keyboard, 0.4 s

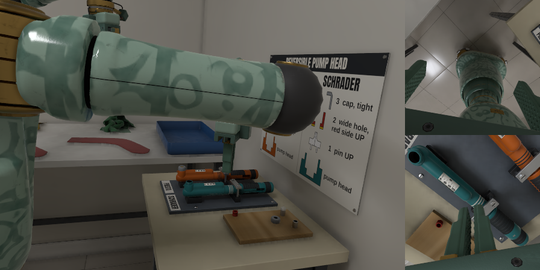R 75 238 670, 0 100 1, 34 -1 94, 6. L -279 11 846, 0 100 0, 76 0 -66, 110. Base. Camera 330, 1 24 97, 100 -6 0

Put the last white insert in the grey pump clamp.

R> d76 f16 s43 e10 z2
